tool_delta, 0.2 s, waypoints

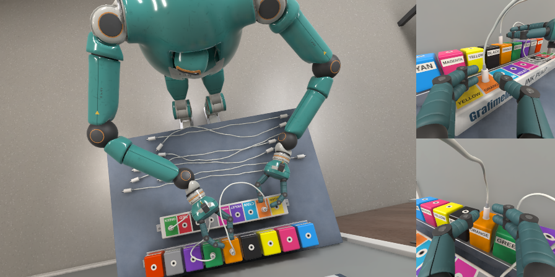R 52 853 -101, 58 1 -82, -81 -11 -57, 22, tips 0 -19 145, 12 19 146, -12 20 147. L 206 918 19, -36 2 -93, -92 12 36, 25, tips 0 22 145, 12 -20 147, -12 -20 147. Base. Camera 992, 0 97 26, 100 0 0

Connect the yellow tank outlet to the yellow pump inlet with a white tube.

R517504472508502496502t500498501i500501501m500501500 L508498483494495501499t500499500i500500500m500500500 B500500500
